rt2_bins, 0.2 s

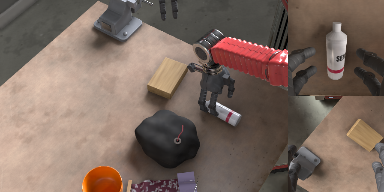R 544 9 255, 0 0 -100, 0 100 0, 126, tips 18 -74 147, 18 74 147, -18 74 147, -18 -74 147. L 431 305 67, -14 13 -98, -71 -71 0, 67, tips 18 41 147, 18 -42 147, -18 -42 147, -18 42 146. Camera 679 976 1095, -1 -58 -81, -99 14 -8

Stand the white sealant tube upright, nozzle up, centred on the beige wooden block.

0 128 128 128 128 128 128 0 128 128 128 128 128 128 128 128 128 128 128 128 123 133 109 128 128 128 131 128 128 128 128 127 128 128 127 128 128 128 128
